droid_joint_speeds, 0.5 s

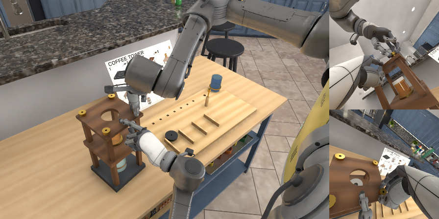R joints 94 26 -93 110 70 -100 149, 591 20 322, 0 1 -100, 71 -70 -1, 17, tips 16 34 134, 26 67 136, 7 68 135, -10 43 65. L joints 18 29 -64 106 -71 -73 97, 568 90 251, 87 6 -49, -48 -4 -87, 0, tips 27 -85 102, 31 -119 132, 5 -44 70, -11 -40 63. Torso joints 860. Base. Camera 186 463 836, 42 -64 -65, -83 -56 2

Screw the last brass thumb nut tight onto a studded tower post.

[0.01, 0.28, -0.17, 0.34, -0.57, 0.54, -0.79, 0.73, -0.003, -0.016, 0.001, 0.001, 0.015, 0.001, -0.001, 0.016, 0.001, 0.000, 0.000, 0.002, 0.00, 0.00, 0.00, 0.01, 0.00, 0.00, -0.01, 1.00, 0.000, 0.000, 0.000, -0.002, 0.001, -0.003, 0.000, 0.000, 0.000, 0.000, 0.000, 0.000, -0.002, 0.000, 0.000, 0.000]
